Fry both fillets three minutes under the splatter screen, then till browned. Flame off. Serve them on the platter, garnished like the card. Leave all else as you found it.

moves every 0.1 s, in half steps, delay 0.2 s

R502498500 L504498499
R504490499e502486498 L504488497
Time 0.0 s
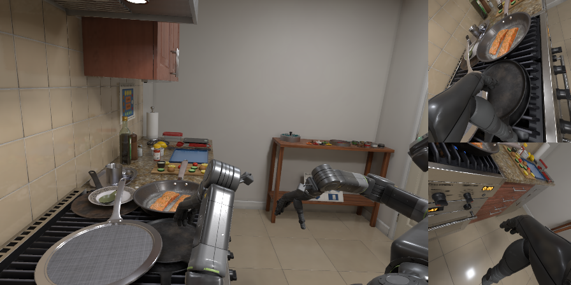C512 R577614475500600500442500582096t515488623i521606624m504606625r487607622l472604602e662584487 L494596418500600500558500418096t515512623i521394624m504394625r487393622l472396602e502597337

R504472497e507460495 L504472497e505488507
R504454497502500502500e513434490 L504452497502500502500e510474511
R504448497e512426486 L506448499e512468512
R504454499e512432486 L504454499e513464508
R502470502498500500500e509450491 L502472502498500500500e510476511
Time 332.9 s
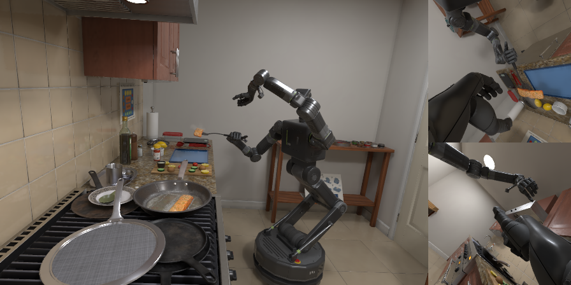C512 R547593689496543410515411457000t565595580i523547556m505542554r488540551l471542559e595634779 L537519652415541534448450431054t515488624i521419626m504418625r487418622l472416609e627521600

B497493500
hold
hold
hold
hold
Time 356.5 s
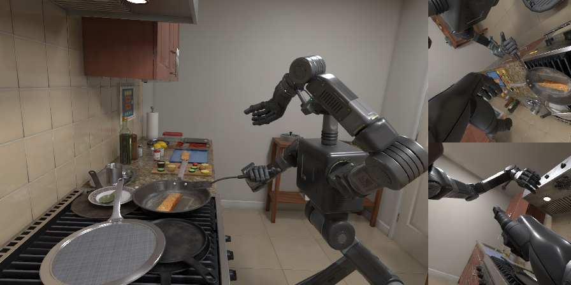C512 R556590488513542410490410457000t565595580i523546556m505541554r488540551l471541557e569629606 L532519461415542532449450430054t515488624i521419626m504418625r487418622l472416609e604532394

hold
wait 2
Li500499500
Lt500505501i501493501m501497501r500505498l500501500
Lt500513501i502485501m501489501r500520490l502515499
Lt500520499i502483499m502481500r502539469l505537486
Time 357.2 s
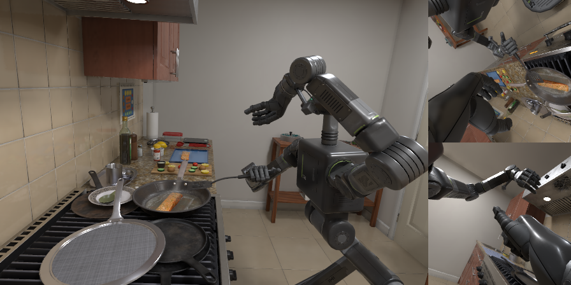C512 R556590488513542410490410457000t565595580i523546556m505541554r488540551l471541557e569629606 L532519461415542532449450430055t515488624i521418626m504418625r487418622l472416609e604532394

Lt500518498i502485498m502480499r503535454l506541466
Lt500512498i501490498r502518458l504526458
Ll502509469
hold
Lm500499500l501500496
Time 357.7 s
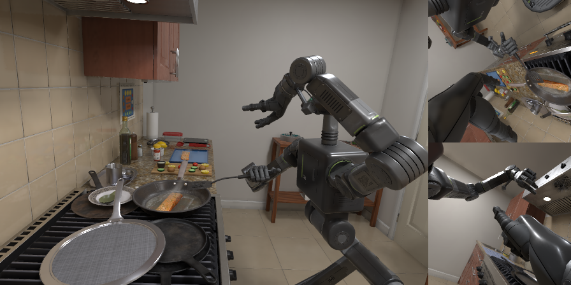C512 R556590488513542410490410457000t565595580i523546556m505541554r488540551l471541557e569629606 L532519461415542532449450430096t515511623i524395625m506395626r490461571l479462571e604532394

Lr500500499l501500498
Li500498499l500500498
L498500502504500501500t500490502i500504501m500505500l500499497
L492508499517504505500t500485502i500510501m500511500
L485514496528506508500t500487501i500509500m500511500
L481520493536506511500t500497500m500510500
L479522493538506510500t500498500i500499499m500505500
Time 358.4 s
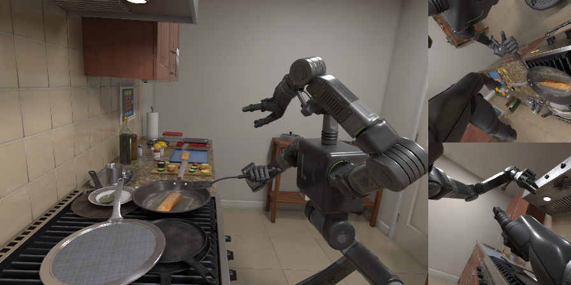C512 R556589488513542410491410457000t565595580i523546556m505541554r488540551l471541557e569629606 L531520461415539534449452428088t515504625i523403627m506399626r490460566l479461560e604534393

L477524496540508512500i500502500m500504500
L475524498538506510500t500490500m500503500r500499499l500500499
L474526500540504510500t500501500i500499500m500501500r500499500
L474528500540504508500t500497500i500501500m500503500
L470530501541502506500t500503500m500499500
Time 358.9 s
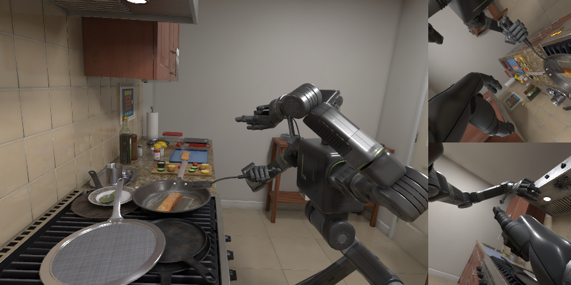C512 R556590488513542410491410457000t565595580i523546556m505541554r488540551l471541557e569629607 L526525460414519548448473419071t515496625i523409626m506410626r490460566l479461560e607549387

L466532501541498504500m500499500
L464536506538494500500
L461540508538492496500
L459542510537490492500
L457544511537486488500
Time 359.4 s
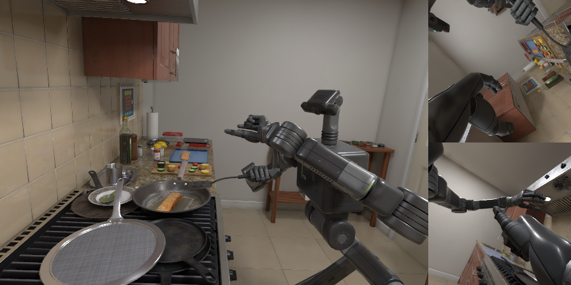C512 R556590488513542410490410457000t565595580i523546556m505541554r488540551l471541557e569629607 L518532460414498551449500414071t515496625i523410626m506410626r490459566l479461559e610559384

L456544515534484485500
L456544517529482481500
L456544519527480476500
L456542519524480474500
L458540519520480473500
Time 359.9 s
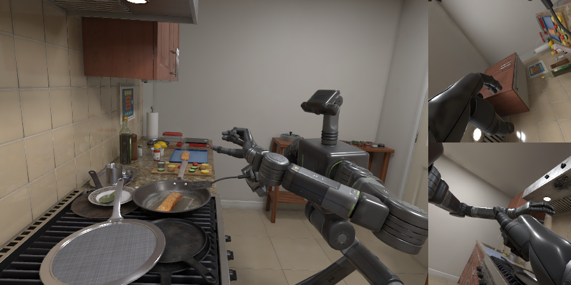C512 R556590488513542410490410457000t565595580i523546556m505541554r488540551l471541557e569629607 L507543462408494539462531413071t515496625i523410626m506410626r490459566l479461559e606565384

L459540521518480471500
L461538520515480467500
L461536520515480467500
L463532520513480468500
L463534522511480466500e451536522
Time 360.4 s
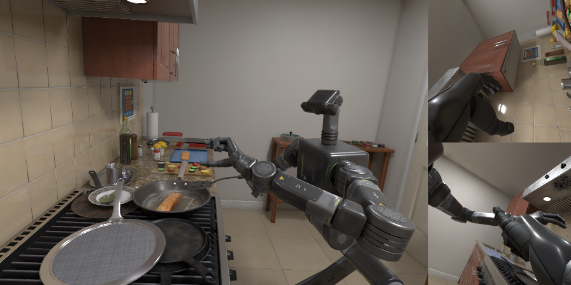C512 R556590488513542410490410457000t565595580i523546556m505541554r488540551l471541557e569629607 L496554466403513523487552416071t515496625i523410626m506410626r490459566l479461559e598571386

L465530522511480466500e451528524
L465532522511480466500e448522528
L465528520509480466500e450510528
L465530520509480466500e448504530
L467528519509482466500e448498532
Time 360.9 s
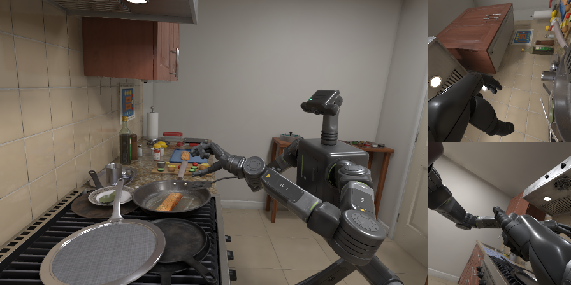C512 R556589488513542410491410457000t565595580i523546556m505541554r488540551l471541557e569629606 L486564470408539510517560422071t515496625i523410626m506410626r490459566l479461559e586578392

L467528519509482464500
L467526519509482464500
L467526521509480464500
L469528519507480467500
L469528519507482467500
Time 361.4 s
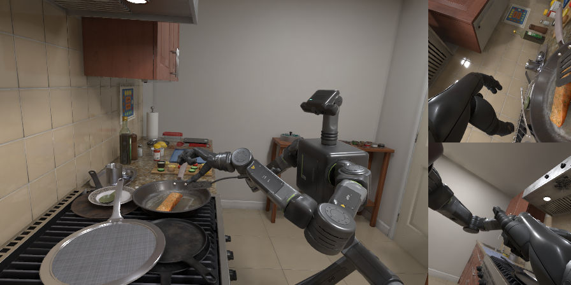C512 R556590488513542410490410457000t565595580i523546556m505541554r488540551l471541557e569629606 L478573474424564500547556431071t515496625i523410626m506410626r490459566l479461559e574578400

L469526519509482466500
L469526519511480464500
L469526519509480464500
L468526517509482466500
L468524517509482466500
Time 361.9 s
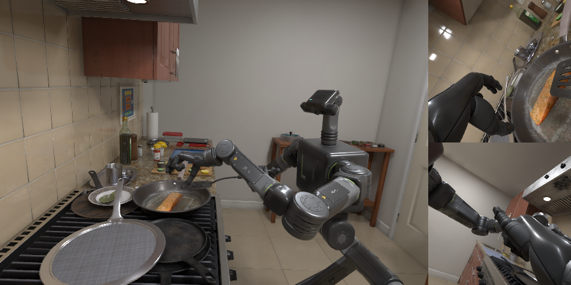C512 R556590488513542410490410457000t565595580i523546556m505541554r488540551l471541557e569629607 L470581478447584495572542445071t515496625i523410626m506410626r490459566l479461559e562575411

L468526517509480466500
L470526517509480466500
L470526517509480466500
L470526515509482466500
L472524515508484470500
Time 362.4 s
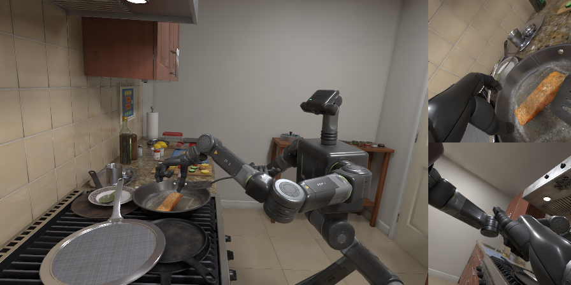C512 R556590488513542410490410457000t565595580i523546556m505541554r488540551l471541557e569629607 L463589482475597495589521460071t515496625i523410626m506410626r490459566l479461559e552572425

L478520512506486477500
L487512508504490485500
hold
hold
hold
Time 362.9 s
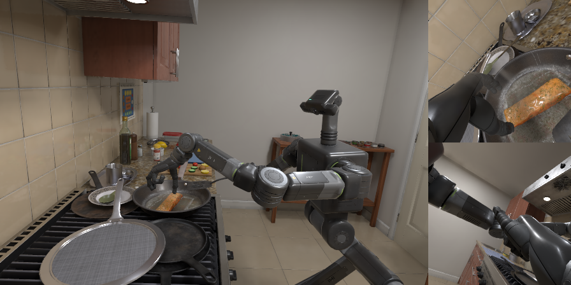C512 R556590489513542410490410457000t565595580i523546556m505541554r488540551l471541557e569629607 L457595485499600500596501473071t515496625i523410626m506410626r490459566l479461559e546569440

hold
R488486478501506492500 L506524501500502500500i500499500m500502500
R473474456500512484500 L510548502t500498500i500502500m500505500e507524483
R460464435498516476500e472508421 L510560502502504500500
R453464434498518474500 L508548501
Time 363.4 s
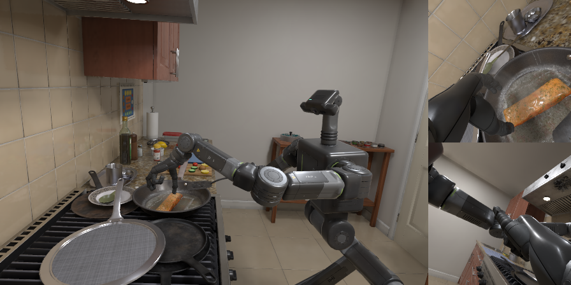C512 R555589488512542410488411457000t565595580i523546556m505541554r488540551l471541557e568629606 L458596486499600500596501473071t515496625i523410626m506410626r490459566l479461559e546570440

R457472448498516476500 L506544501t500498500i500502500
R464484467497512480500 L504538501
R474496486498506484500 L502536502i500502500
R480504499498502486500 L502530502t500498500
R485506504498500490500 L502520502t500497500i500500499m500503500r500500499
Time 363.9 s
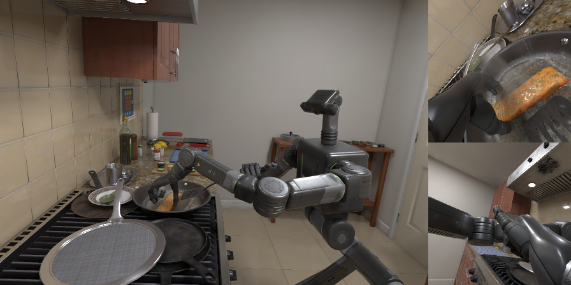C512 R545582474510538408466414461000t565595580i523546556m505541554r488540551l471541557e565633587 L459609486499600501596501472065t515494625i523413626m506414626r490459566l479461559e547576437

R485506504498502490500 Lt501485499i500506500m500509499r500500497l500500498
Lt500501500i500499500m500500499r500501500l500500501
Lt500501500i501500500m500497500r500500501l500500501
R500498502 Lt500505500
Lt500505499
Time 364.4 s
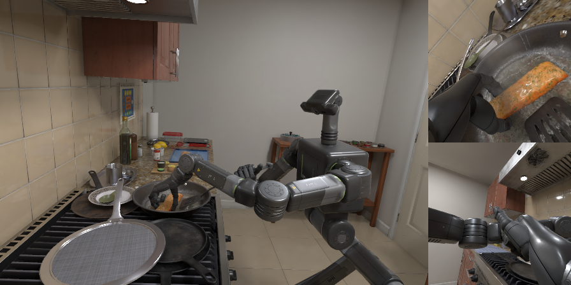C512 R541584474512535407457418463000t565595580i523546556m505541554r488540551l471541557e566634586 L459613486499600501596501472054t515487625i523417626m506420625r490460565l478461558e548579436

Lm500499500
Lt499504499
Lt500497500i500503500m500503500
Lt500490500i500508500m500509500
Lt500486500i500512500m500512500
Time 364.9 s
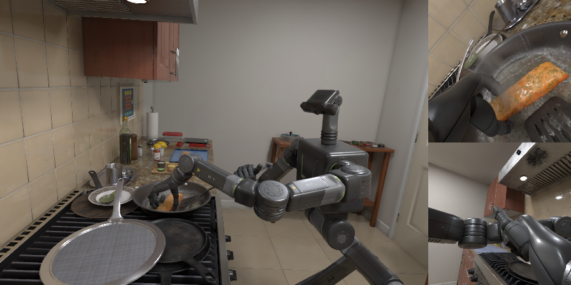C512 R540584474512535407457418463000t565595580i523546556m505541554r488540551l471541557e566634586 L459614486499600501596501472063t515493624i524415625m506415625r490460566l478461560e548579436

Lt500487500i500512500m500512500
Lt500489500i500506500m500505500
Lt500489500i499506500m500505500
Lt500499500i499503500m500502500
Lt500494499i499506499m500505499r500500499l501500499
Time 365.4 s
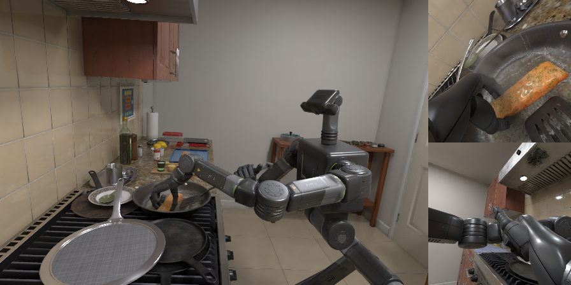C512 R541584474512535407457418463000t565595580i523546556m505541554r488540551l471541557e566634586 L459613486499600501596501472043t515484624i524427626m506427626r490460566l478461560e548579436

Lt501489498i499509498m500508498r500500497l501500497
Lt501486498i499510498m500508498
Lr500500497l501500497
Lr500500497l501499497
Lt501487498m500505499
Lr500500497l500500498
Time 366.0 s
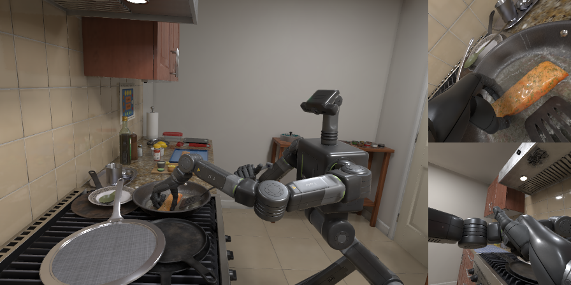C512 R540584474512535407457418463000t565595580i523546556m505541554r488540551l471541557e566634586 L459613486499600501596501472037t515483624i523431625m506431625r490460563l479461557e548579436

Li500507499l500500498
Lt500487498m500505498r500499497l500500498
L500494502l500499498
L502484502t500487498m500506498r500499498
L502474502i499507498r500499498l500499499
L502466502498500502500t501487498l500499499
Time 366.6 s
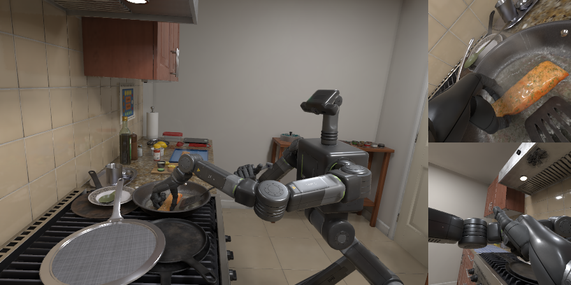C512 R540584474512535407457418463000t565595580i523546556m505541554r488540551l471541557e566634586 L459613486499600501596501472034t515482624i524432626m506432625r490459558l479460552e548579437

L502472502r499499499
L502482502r499498499
hold
Lt501487498
hold
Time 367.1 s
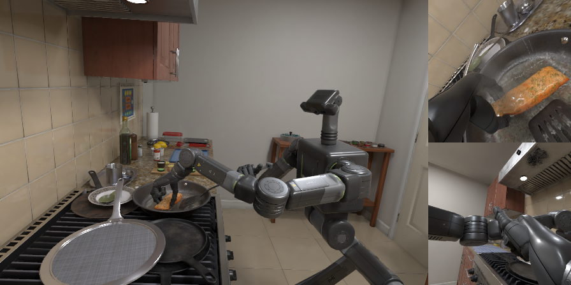C512 R540584474512535407457418463000t565595580i523546556m505541554r488540551l471541557e566634586 L459608486499600500596501472033t515481624i524433625m506433625r490458556l478459551e547576437

hold
Lt501487498
hold
L503496504i499507499
hold
Lt501487498m500506499
Li499508498
Lt501486498
R502500500 Lm499506498
R496514501503498504500 Li499508498
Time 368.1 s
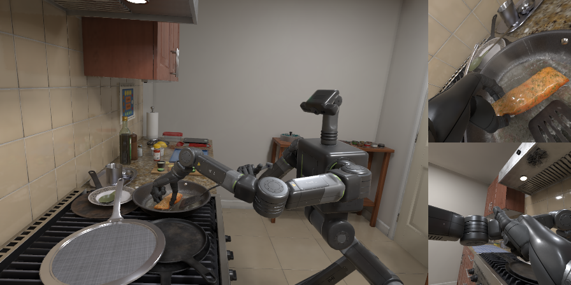C512 R540584474512535407457418463000t565595580i523546556m505541554r488540551l471541557e566634586 L459608486499600500596501472032t515480624i524433626m507433625r490457556l478459551e547576437

R488528504503498506500 Lt501487498
R481534505504498510500 Lt501488498i499507498
R479530505502500510500 Lt501489498m500505499
R472524504501500508500l500500498 Lt501490498
R472520504501500506500 Li499506499r500500501l500500501
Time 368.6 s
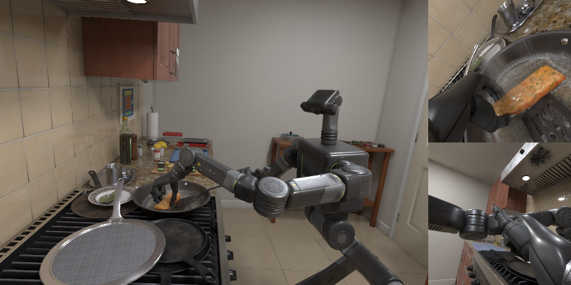C512 R538589474511538408462416461000t565595580i523546556m505541554r488540551l471541557e564631590 L459608486499600500596501472032t515480625i524433626m506434625r490457556l478459551e547576437

R468512505 Lr500501501
R468506505500498500500 Lt499488498i499507498
R466500505
R470498505 Lr500499499l501500499
R484498502 Lt499488498m500505498
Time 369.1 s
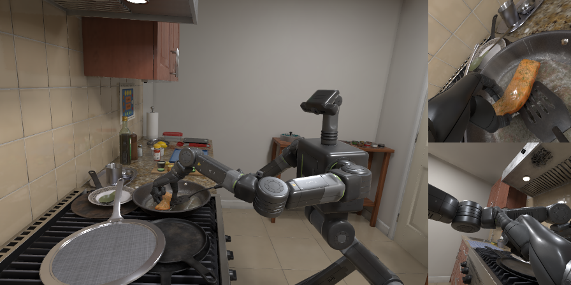C512 R530593475508539408466414461000t565595580i523546556m505541554r488540551l472541556e562628593 L459608486499600500596501472032t517480625i523433626m506434626r490458557l478459552e547576437

Lt499487498i499508499m500506498
hold
L502498500500502500500t499487498i499508498
Lt499488498i500508498
Lt499491498i500506498m500504498l500500501
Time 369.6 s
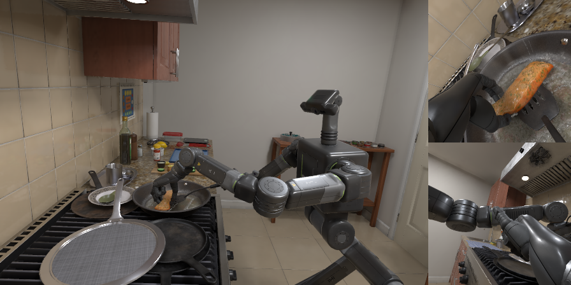C512 R527593476508539408466414461000t565595580i523546556m505541554r488540551l472541556e561628592 L459608486499600500596501472031t517480625i523433626m506434625r490457556l478459551e547576437

Lt499492499m500503499r500501501
L502498502500500500500t499494499i500503499m500501499r500501502
Lt499501500i500494500m500492500l500500503
Lt499509500i500484500m500483500r500502506l501502506
Lt499512500i499483500m500482500r500501504l500501504
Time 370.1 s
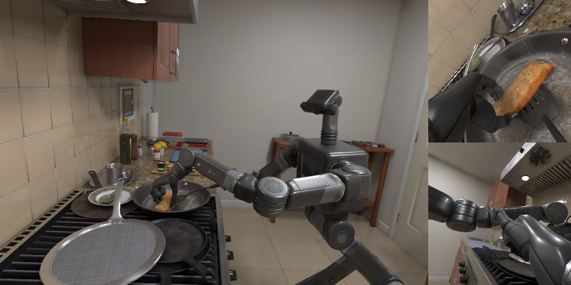C512 R527593476509539408466414461000t565595580i523546556m505541554r488540551l472541556e561628592 L459608486499600500596501471035t516482625i524432626m506432626r490458557l478459552e547576437

Lt499512500i499485499
Lt499506499i500494499r500500502l500500502
Lt500501499
Lr500500502
Lr500500502l501500501
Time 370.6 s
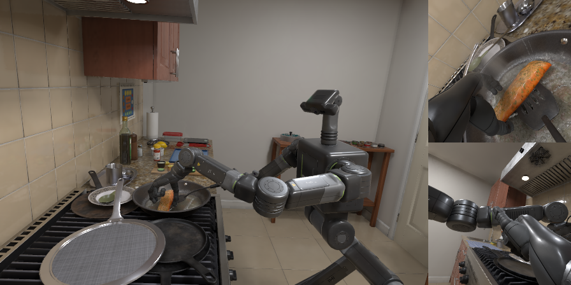C512 R527593476509539408466414461000t565595580i523546556m505541554r488540551l472541556e561628592 L459608486499600500596501471067t515495624i524412625m506413626r490459563l478460557e547576437

Lr500500502
hold
Lr500501501l500501501
hold
hold
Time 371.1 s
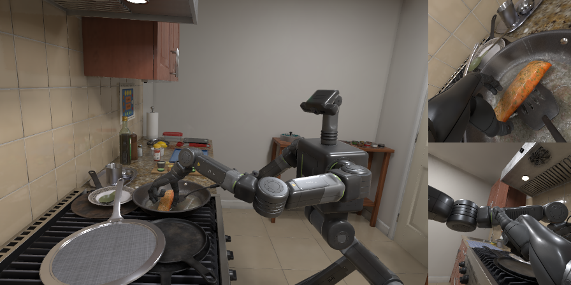C512 R527593476509539408466414461000t565595580i523546556m505541554r488540551l472541556e561628592 L459608486499600500596501471066t515494624i524413625m506413626r490459565l479460559e547576437

L504482501
L504456501
L502432500
L502424498
L502420488
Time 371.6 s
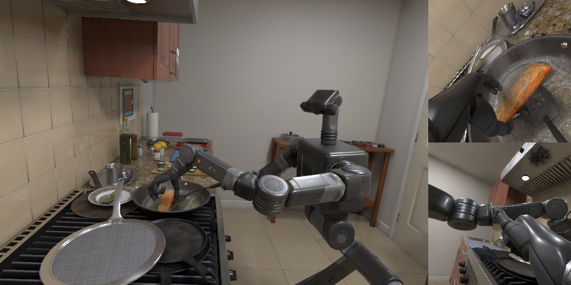C512 R527593476509539408466414461000t565595580i523546556m505541554r488540551l472541556e561628592 L459603486499600500596501471066t515494624i524413625m506413626r490460566l478461560e547575437

L502414473e504452499
L504412459496502503500e505448493
L504414449489504508500e512452484
L508438458480508515500
L510470476475510520500
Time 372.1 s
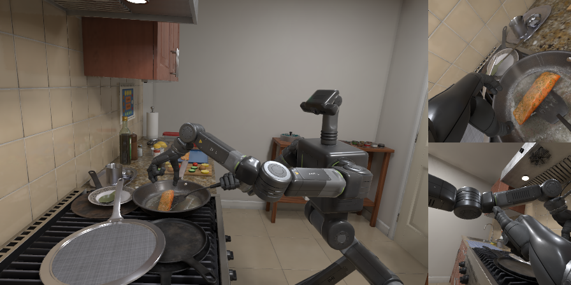C512 R527593476509539408466414461000t565595580i523546556m505541554r488540551l472541556e561628592 L459583480498600499596502470066t515494624i524413625m506413626r490460566l478461560e547564438

L511498490471512521500
L512508496469512523500
L512508498467514523500
L514506496469514523500
L515504496469516523500
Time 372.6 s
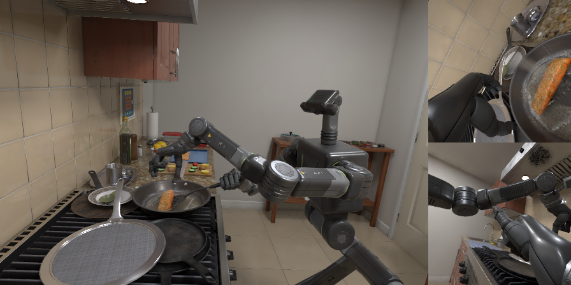C512 R527593476509539408466414461000t565595580i523546556m505541554r488540551l472541556e561628592 L460579474480595477591510461066t515494624i524413625m506413626r490460566l478461560e550561431

L515504496469516523500
L518502497471518523500
L519502495471518521500
L521498493471518521500
L521496495471518521500
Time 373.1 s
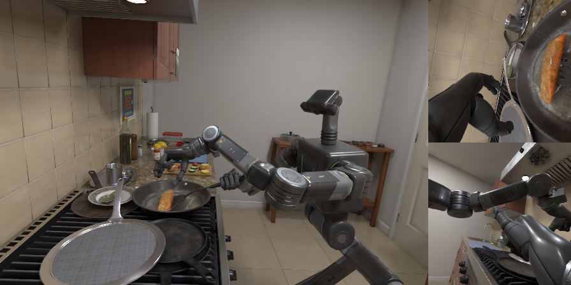C512 R527593476509539408466414461000t565595580i523546556m505541554r488540551l472541556e561628592 L463580472457581459582515445066t515494624i524413625m506413626r490460566l478461560e553564424

L523494494471522521500
L527492494471522519500e527496463
L529490491473522518500
L531486493473524518500
L533486493472524516500
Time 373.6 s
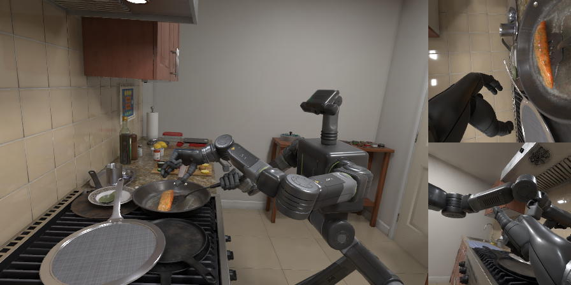C512 R527593476509539408466414461000t565595580i523546556m505541554r488540551l472541556e561628592 L467578470437560450568513428066t515494624i524413625m506413626r490460566l478461560e559565415

L535482492472526515500
L537476492474528514500
R500498502 L541472492476530514500
L545470491476530512500
L547464491475530510500
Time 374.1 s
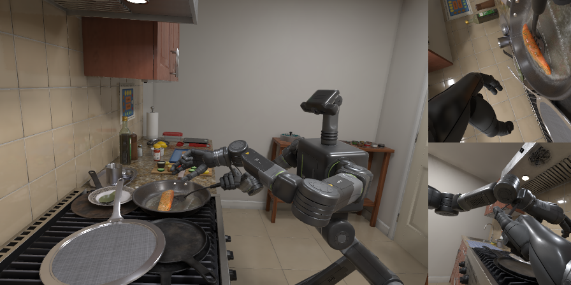C512 R527593476509539408466414461000t565595580i523546556m505541554r488540551l472541556e562628592 L475573468419539455549503413066t515494624i524412625m506413626r490460566l478461560e567564406

L549460490475530508500
L551456492477532506500
L555452491478534503500
L557448491478534501500
L561444490478534501500
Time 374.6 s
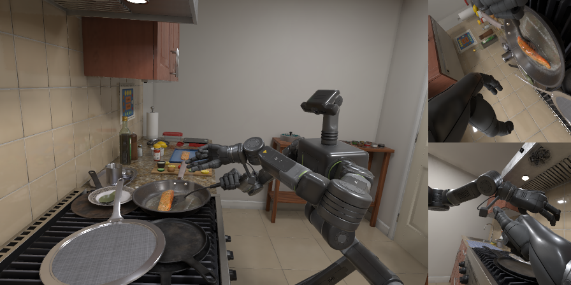C512 R527593476509539408466414461000t565595580i523546556m505541554r488540551l472541556e562628592 L486564466407524472525487404066t515494624i524412625m506413626r490460566l478461560e580560396

L562440492478534499500
L564436494479536497500
L566432494479536495500
L568428495481536493500
L570426495480536491500e518476499
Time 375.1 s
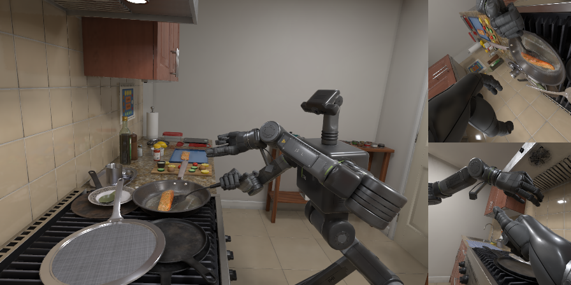C512 R527593476509539408466414461000t565595580i523546556m505541554r488540551l472541556e562628592 L501550464402521496497470405066t515494624i524412625m506413626r490460566l478461560e593555390

L572422497480536489500
L572420497480536487500
L573418499480536487500
L570420497482534487500
L562428498484530488500
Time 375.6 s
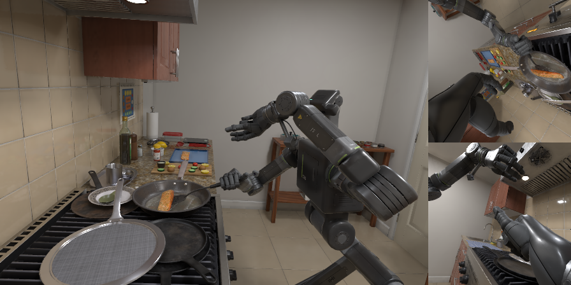C512 R527593476509539408466414461000t565595580i523546556m505541554r488540551l472541556e561628592 L518532463407530521467457416066t515494624i524412625m506413626r490460566l478461560e597549390

L548444499486524490500e487460520
L533464501489514494500
L516482501495506497500
hold
L500498502500500498500
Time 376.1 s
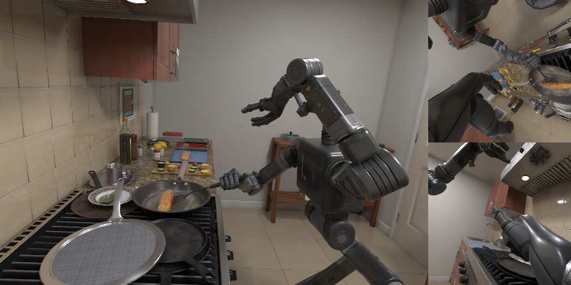C512 R527593476509539408466414461000t565595580i523546556m505541554r488540551l472541556e562628592 L531519463415540536448451430066t515494624i524412625m506413626r490460566l478461560e594540394

hold
hold
L501498504
hold
L499498504
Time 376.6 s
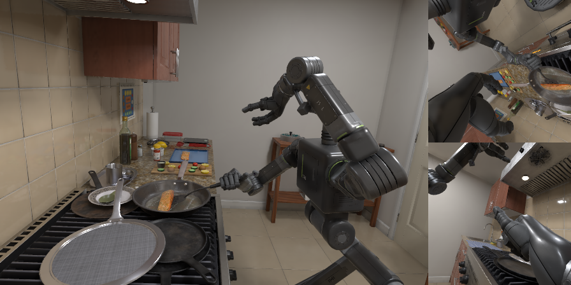C512 R527593476509539408466414461000t565595580i523546556m505541554r488540551l472541556e562628592 L531519463416540536447451431066t515494624i524412625m506413626r490460566l478461560e593540394

hold
hold
hold
R485500504
R467500507497500496500
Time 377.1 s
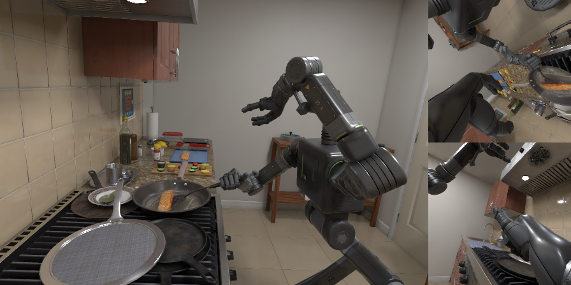C512 R527593476509539408466414461000t565595580i523546556m505541554r488540551l472541556e562628592 L531519463416541536447451431066t515494624i524412625m506413626r490460566l478461560e593540395

R453500509
R453500507
R453500507499500496500
R455500507
R457500509
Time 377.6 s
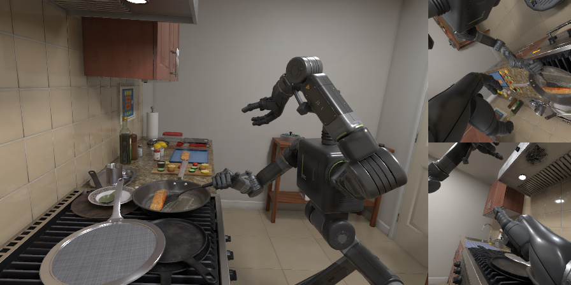C512 R518593477509538408466414462000t565595580i523546556m505541554r488540551l472541556e561629588 L531519463416540536447451431066t515494624i524412625m506413626r490460566l478461560e593539395

R463500508
R477500506
R490500504
hold
hold
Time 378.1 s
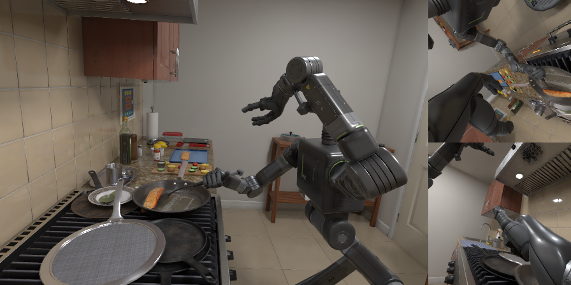C512 R510593478508538408466414462000t565595580i523546556m505541554r488540551l472541556e559628584 L531519463416540536447451431066t515494624i524412625m506413626r490460566l478461560e593539395

R500496502500500500500
R503490504501500504500
R505486503501500508500
R509486503502500512500
R514496502503500520500 L503498504
